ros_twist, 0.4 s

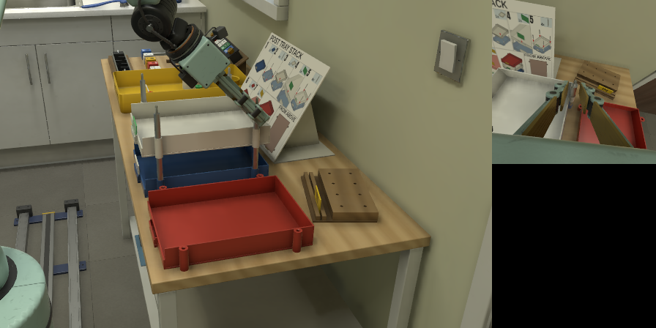R 387 -622 200, 7 -68 -73, -99 -10 0, 30. Base. Camera -780 -263 668, 86 -25 -44, -27 -96 2

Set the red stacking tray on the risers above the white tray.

twist: {linear: {x: 0.000, y: 0.000, z: 0.080}, angular: {x: 0.00, y: 0.00, z: 0.00}}
gripper: {position: 0.030}
cmd_vel: {linear: {x: 0.000, y: 0.000}, angular: {z: 0.000}}
